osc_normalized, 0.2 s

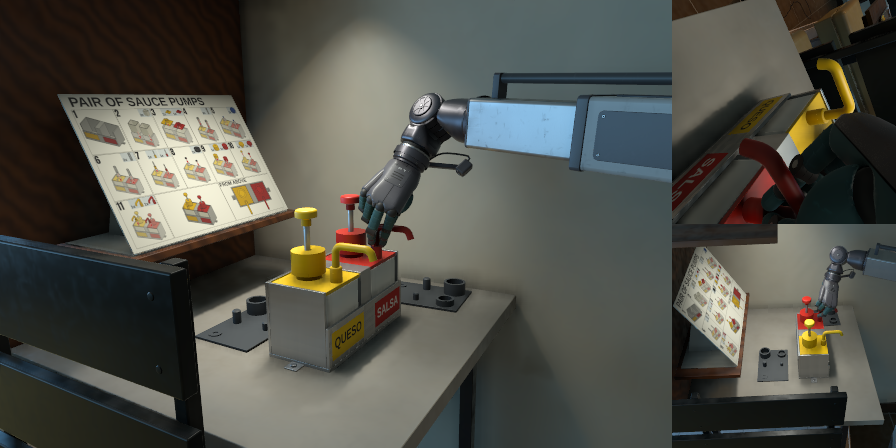R 684 -238 162, 40 -19 -90, 9 98 -17, 1, tips 14 38 122, 23 51 120, 5 58 123, -7 29 64, -17 31 57. Base. Camera 385 603 388, 40 -89 -22, -91 -41 -3

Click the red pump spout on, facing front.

[0.002, -0.004, 0.020, 0.000, 0.000, 0.000, 1.00, 0.000, 0.000, 0.000, 0.000, 0.000, 0.000, 0.000, 0.000, 0.000, 0.000, 0.000, 0.000, 0.000, 0.000, 0.000, 0.000, 0.000, 0.000]
